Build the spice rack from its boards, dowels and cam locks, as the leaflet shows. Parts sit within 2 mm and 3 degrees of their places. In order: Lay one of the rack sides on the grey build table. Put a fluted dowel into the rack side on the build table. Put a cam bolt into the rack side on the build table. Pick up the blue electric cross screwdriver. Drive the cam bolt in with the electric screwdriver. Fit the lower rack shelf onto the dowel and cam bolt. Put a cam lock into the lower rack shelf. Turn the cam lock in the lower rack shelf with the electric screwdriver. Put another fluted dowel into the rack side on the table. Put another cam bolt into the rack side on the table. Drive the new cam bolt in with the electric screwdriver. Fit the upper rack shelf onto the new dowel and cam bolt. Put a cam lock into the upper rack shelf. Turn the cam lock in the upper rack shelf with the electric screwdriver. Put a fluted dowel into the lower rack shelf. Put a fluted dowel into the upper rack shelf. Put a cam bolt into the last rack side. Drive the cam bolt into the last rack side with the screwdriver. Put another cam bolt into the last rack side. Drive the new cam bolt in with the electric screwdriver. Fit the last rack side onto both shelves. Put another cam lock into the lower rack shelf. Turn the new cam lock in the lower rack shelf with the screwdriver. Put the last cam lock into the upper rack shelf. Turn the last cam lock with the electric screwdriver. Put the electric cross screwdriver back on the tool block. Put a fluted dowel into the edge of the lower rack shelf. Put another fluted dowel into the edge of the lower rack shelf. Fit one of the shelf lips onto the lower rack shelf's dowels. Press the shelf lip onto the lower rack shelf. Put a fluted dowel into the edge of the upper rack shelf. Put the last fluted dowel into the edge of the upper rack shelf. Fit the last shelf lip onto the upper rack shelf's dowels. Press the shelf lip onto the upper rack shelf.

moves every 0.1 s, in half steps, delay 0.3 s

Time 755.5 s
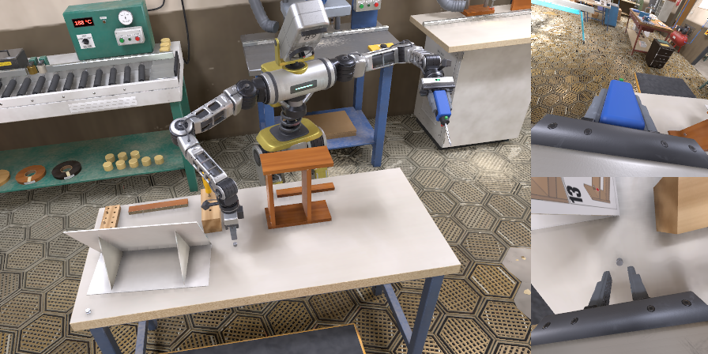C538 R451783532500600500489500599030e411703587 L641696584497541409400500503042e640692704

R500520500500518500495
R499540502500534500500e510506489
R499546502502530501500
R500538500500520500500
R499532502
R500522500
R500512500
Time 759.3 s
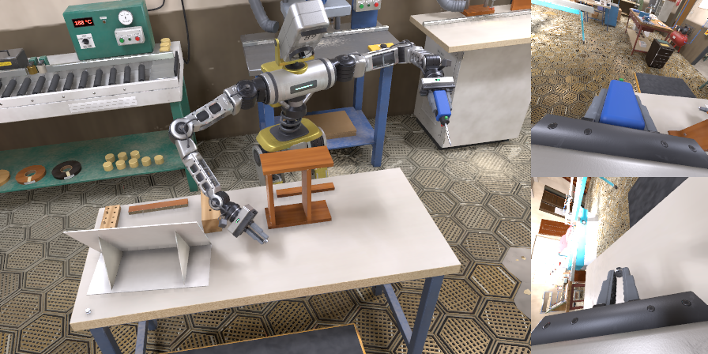C538 R481775517575541448439574471012e409704590 L641696584497541409400500503042e640692704

R494456538459464491500
R492454544459464489500
R488450551457464490500
R484444556457464490500
R482438563457464490500
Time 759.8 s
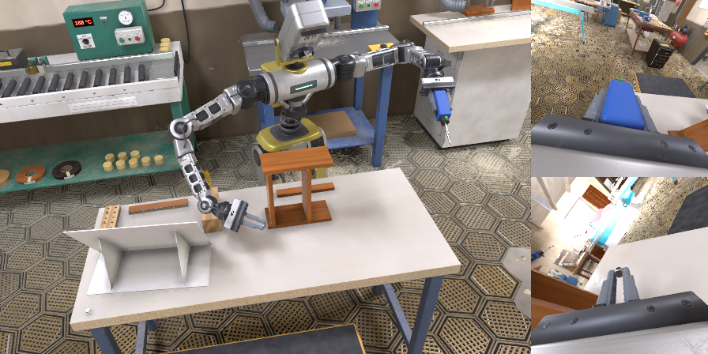C538 R480764526592518466462557427012e407704591 L641696584497541409400500503042e640692704

R479434571457466490500
R479430577459468491500
R479432577460470493500
R483444566468476496500
R488458549478484497500
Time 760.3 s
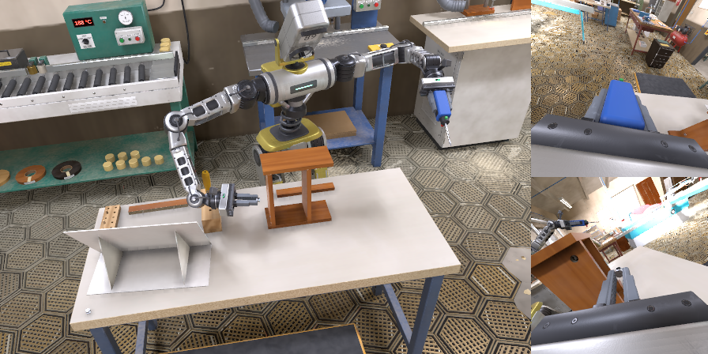C538 R475748544600501495495522403012e404700597 L641696584497541409400500503042e640692704

R493476527488492498500
hold
hold
hold
hold
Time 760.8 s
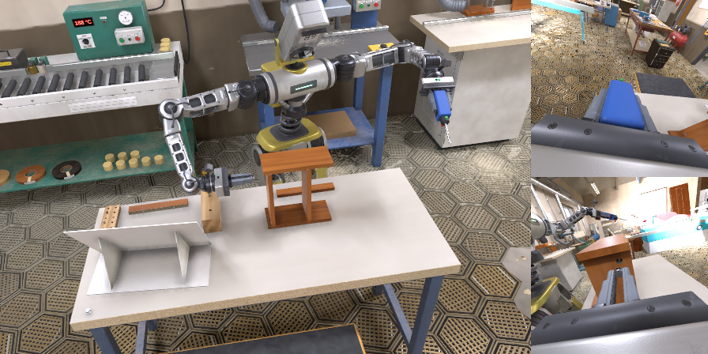C538 R471737557599500511511499401012e399693605 L641696584497541409400500503042e640692704

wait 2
R516500501
R535500503
R539498504
R534498505
R526500504
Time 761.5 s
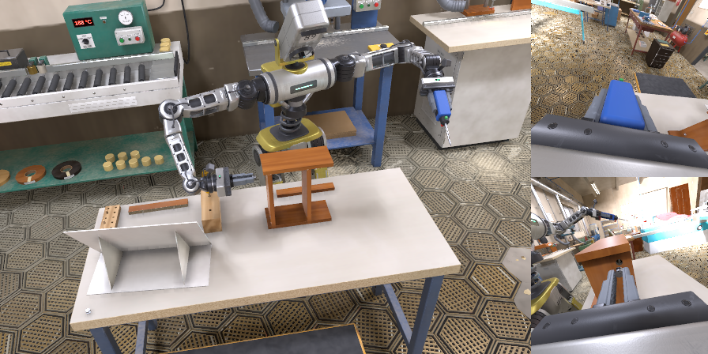C538 R473737557599499511511500401012e399693605 L641696584497541409400500503042e640692704

R518500502
R513500500
R508500501
R506500502
R506502502
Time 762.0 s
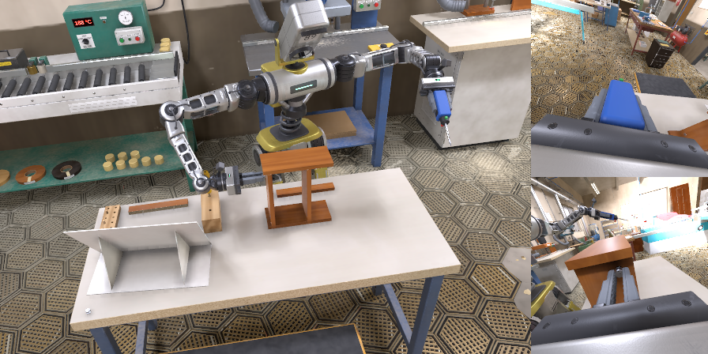C538 R482736558599499511511500401012e400694604 L641696584497541409400500503042e640692704

hold
R504502501
R504502501
R506500500
R506500500
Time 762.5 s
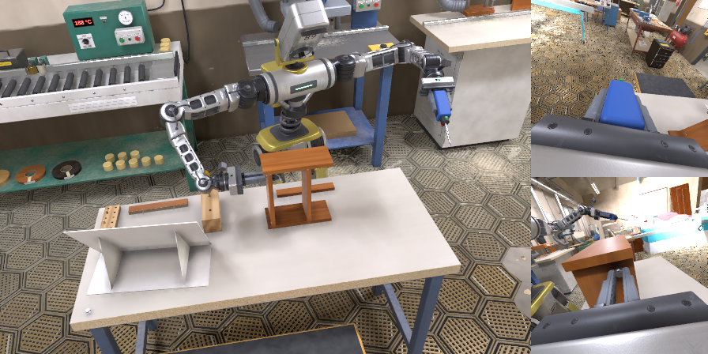C538 R483737558599499511511500401012e400694603 L641696584497541409400500503042e640692704

R506500500499500502500
hold
hold
hold
R503500499500500500512
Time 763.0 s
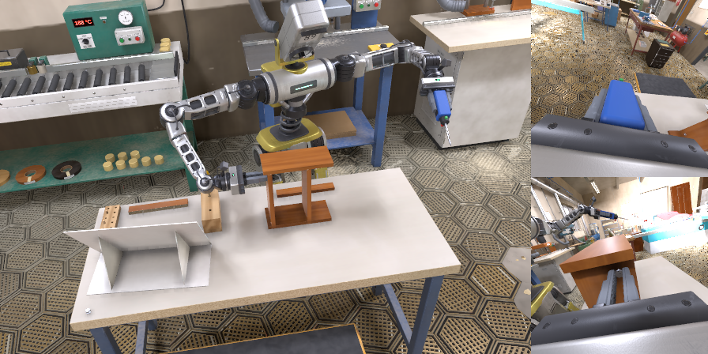C538 R485737558599500511511500401012e400694603 L641696584497541409400500503042e640692704

hold
hold
hold
R490500499
R470500496
R448494485
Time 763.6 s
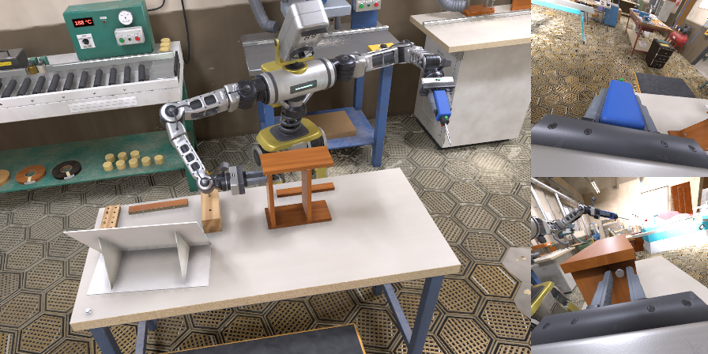C538 R485737558599500511511500401025e400695603 L641696584497541409400500503042e640692704

R437482469501498503500
R455468445503494505500
R489452425501492509500
R521442416502494513500
R542438421503496516500
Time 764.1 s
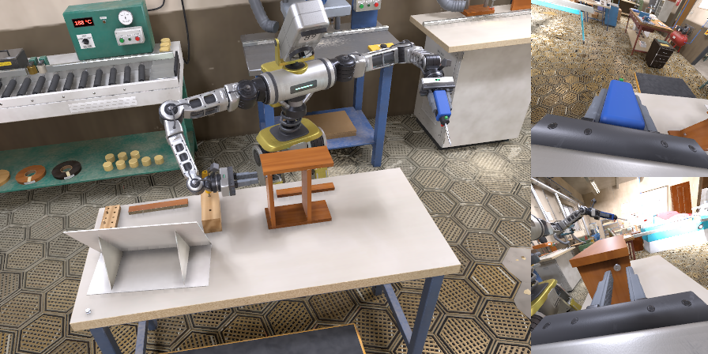C538 R475735555599501512512500401024e400693604 L641696584497541409400500503042e640692704

R560436433505500518500
R572434446503506522500
R579432463501512523500e518486470
R579428484500520525500
R566428505496530524500
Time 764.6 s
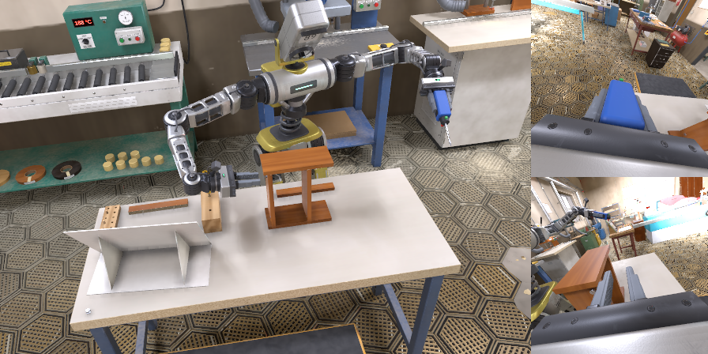C538 R481719534598513517516505401024e406698592 L641696584497541409400500503042e640692704

R547432524493540521500
R522442535492542512500
R502458539492534504500
R495476528494522500500
R498492514
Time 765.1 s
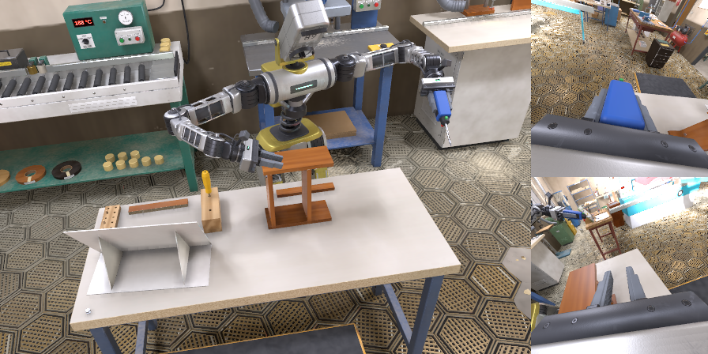C538 R500700531593536494492505400024e407693591 L641696584497541409400500503042e640692704

hold
hold
R498500499
B498500496
B494500486
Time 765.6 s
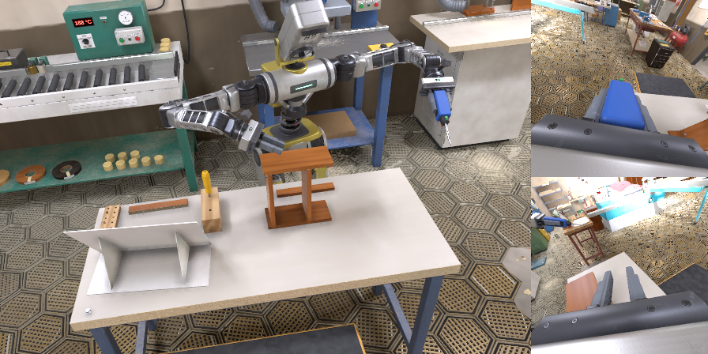C538 R500694537590536476475499403024e402692600 L641696584497541409400500503042e640692704

B487500472
L496496501 B481501457
R495498503500502500500 L496496501 B476501445
B473502437
R498500502 B471502432
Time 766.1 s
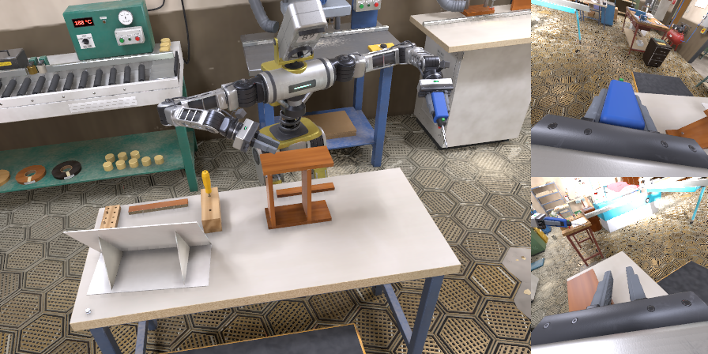C538 R494694540589537473471500404024e398692607 L637697581493541409400500508042e640692701

L500498502 B470502431
B471502432
B473502437
B477501446
B482500457
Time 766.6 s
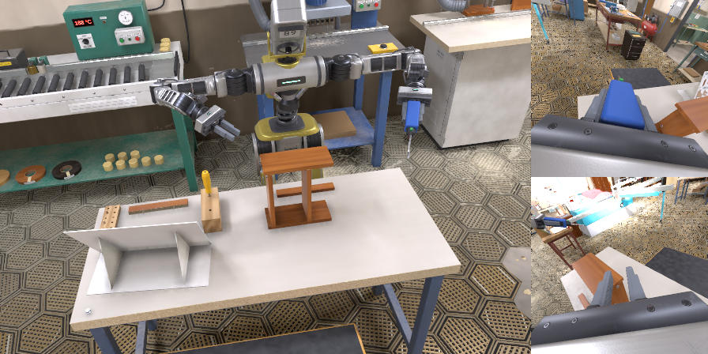C538 R462694560581537453450500413024e382692652 L611696569474541413404500529042e640692684

R502500498 B488500470
L502500500 B494500485
R504500497 L504500499
hold
hold
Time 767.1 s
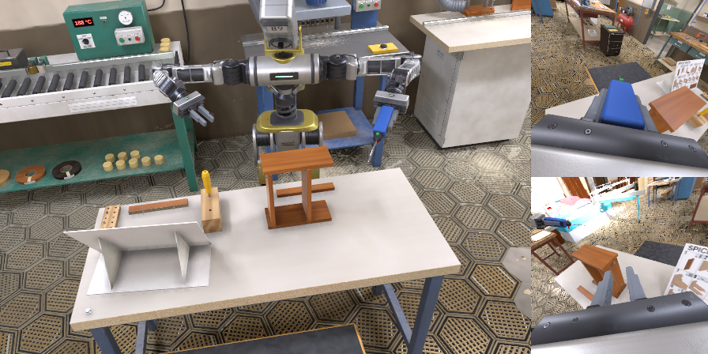C538 R436694587569536437432500426024e378692689 L583696564456541420413500549042e637692670

hold
R504500501500500498520
R524500496499498494500
R547498490498494490500
R573500485495492485500
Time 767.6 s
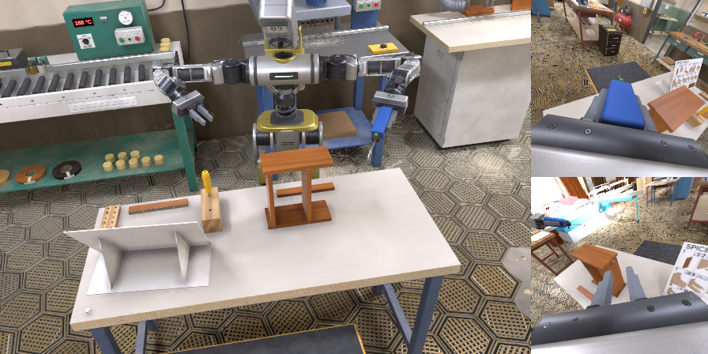C538 R436694587568537437432500427024e378692689 L583696563455541421413500549042e637692670

R590502480490492479500
R603504474486492476500
R610506469483494474500
R612512466480498477500
R612516468476504478500
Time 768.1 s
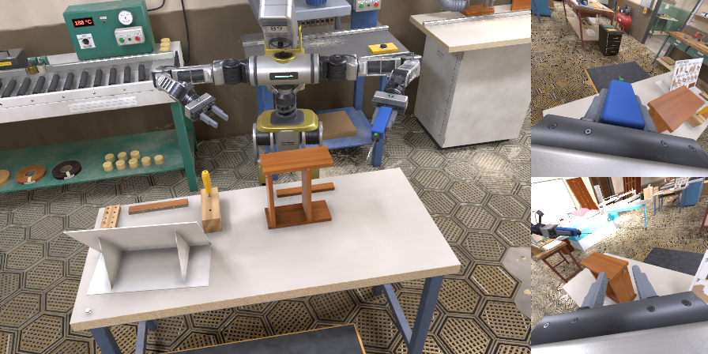C538 R451694584575525439436505423044e378693681 L583696563455541421413500549042e637692670

R612518477470508477500
R609520485466514478500e551548406
R606524500466522479500e563556408
R602528517464528482500e578572413
R590538537469534485500
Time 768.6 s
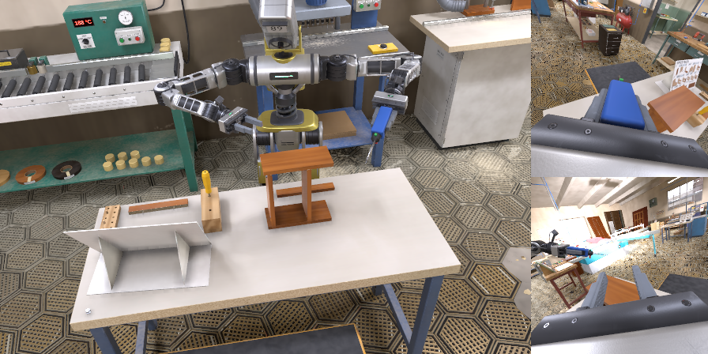C538 R482698576578495437437502422044e385701658 L583696563455541421413500549042e637692670

R576546554476538488500
R561560560488540492500
R546578557501540494500
R532596545512538498500e592594515
R524608532520534501500e580580527
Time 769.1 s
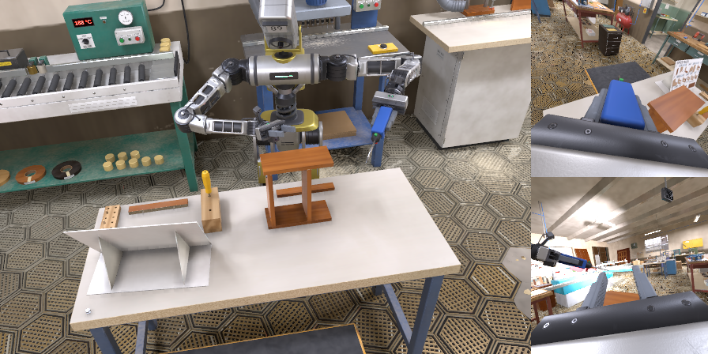C538 R507706581559466427420493440044e407723637 L583696563455541421413500549042e637692670

R515618516527530503500e567566533
R511622502531526505500e555552535
R505616491531520505500e542538531
R502602486529516503500e533528525
R502582486525512502500e525520518
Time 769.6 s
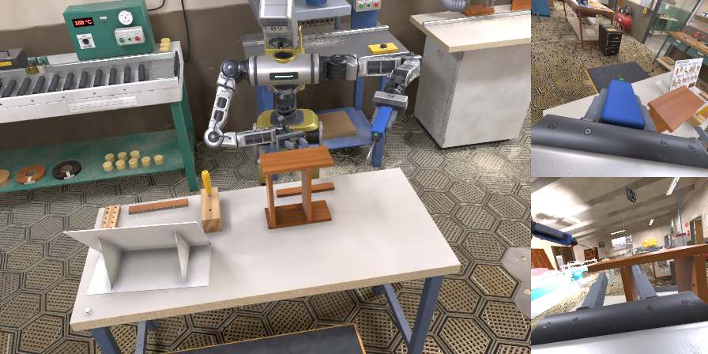C538 R517731593529472408404498471044e431747641 L583697563455541421413500549042e637692670

R500560488518508501500e518512511
R499532494
R500510498502502502500
hold
hold
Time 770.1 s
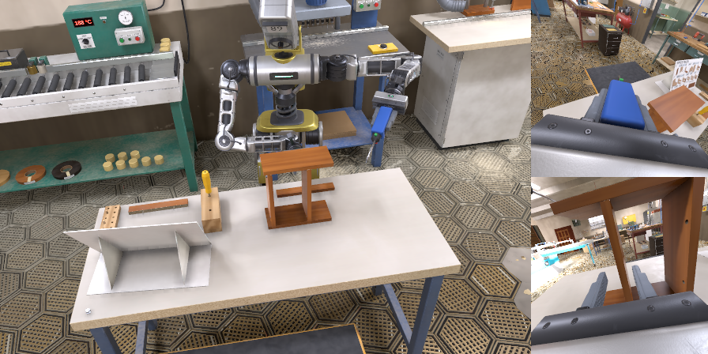C538 R519760590512498401401500488044e440754647 L583697563455541421413500549042e637692670

hold
hold
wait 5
R501498473
R505498446
R507500426502500498500
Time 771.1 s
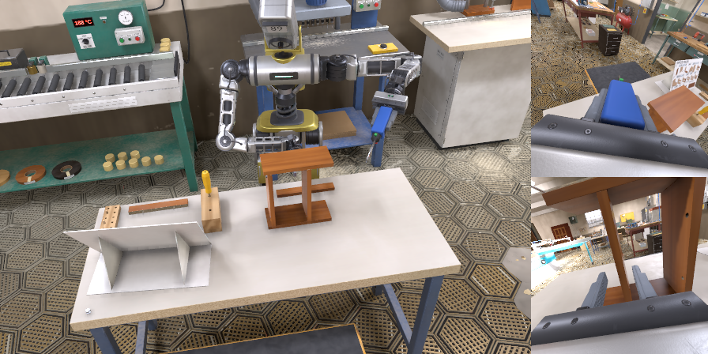C538 R519761590511500401401499489044e440755647 L583696563455541421413500549042e637692670

R508500415
R509500421500500500500
R507500436
R504500455
R503500471
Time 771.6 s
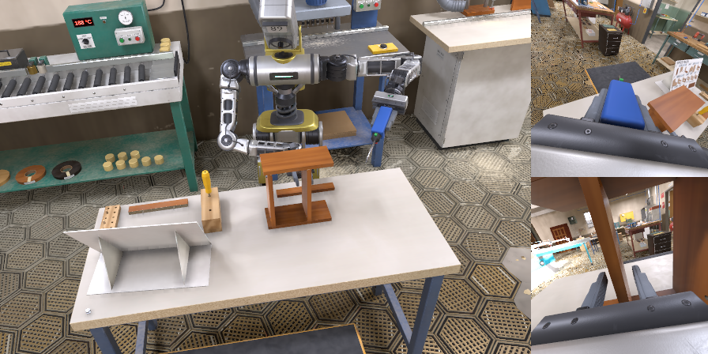C538 R520761575511500401401500489044e443751642 L583696563455541421413500549042e637692670

R502500486
hold
hold
R500500500500500500460
R500500500500500500460
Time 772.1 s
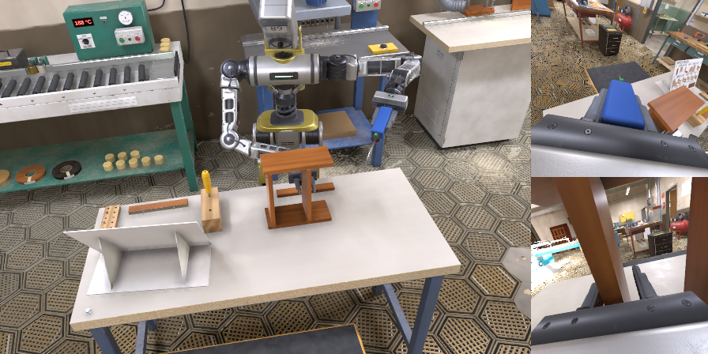C538 R521761563511500401401500489044e447749638 L583696563455541421413500549042e637692670

R500498500500500500460
R498498500500500500485
R498496500
R498486500
R498474500500500502500e494488489
R497458496498502513500
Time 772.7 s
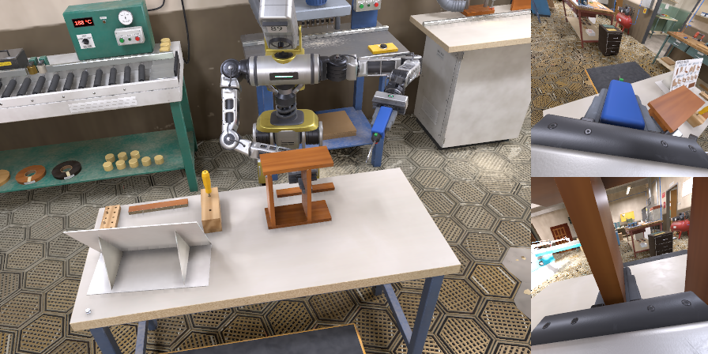C538 R521761563512500401401500488016e447749638 L583697563455541421413500549042e637692670

R495448495494504525500
R490452490494506536500
R485462486493506542500
R483472487494506546500
R482480489496506545500
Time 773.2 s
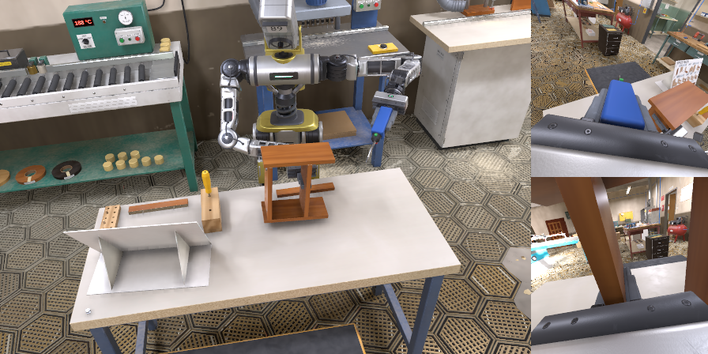C538 R520754562509501400401490491016e446746636 L583697563455541421413500549042e637692670

R480484489496506545500
R480490487496506545500
R478494488496506545500
R478500488498506547500
R476506490500506547500
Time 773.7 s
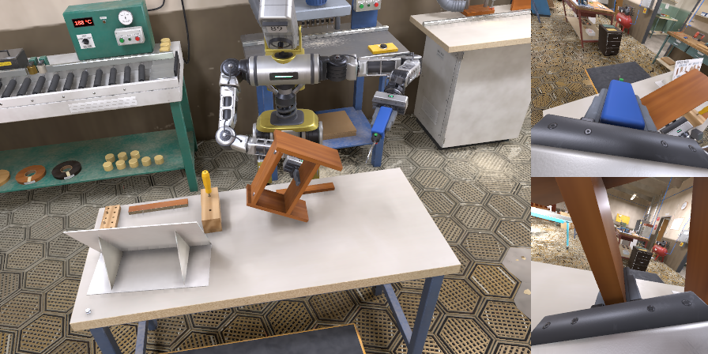C538 R516750559503501400411454497016e444740631 L583697563455541421413500549042e637692670

R476510490500508545500
R476516490499508543500
R474520490501506542500
R472524491504506544500
R472528491504508544500
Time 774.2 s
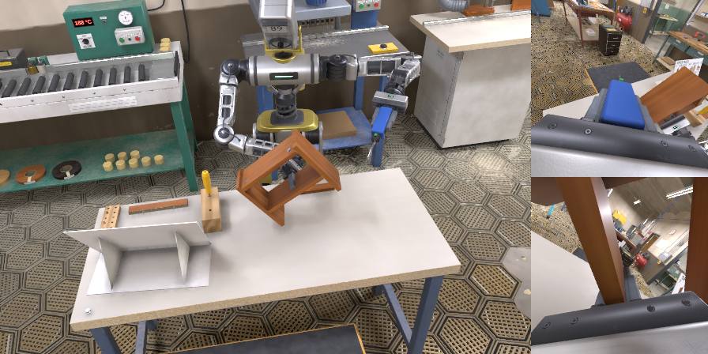C538 R509752555496500400442419503016e443737628 L582697563455541421413500549042e637692670

R474534490501508542500e507494495
R474538492503506540500
R474540492505506538500
R479542494504506534500
R487536498501504520500
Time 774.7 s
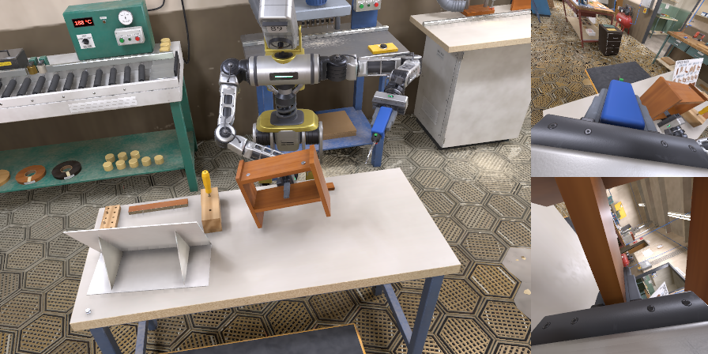C538 R501762551489500401480402503016e443735627 L583697563455541421413500549042e637692670

R494528501
R498518502
R500512502
R500504502500500500500
R500498502
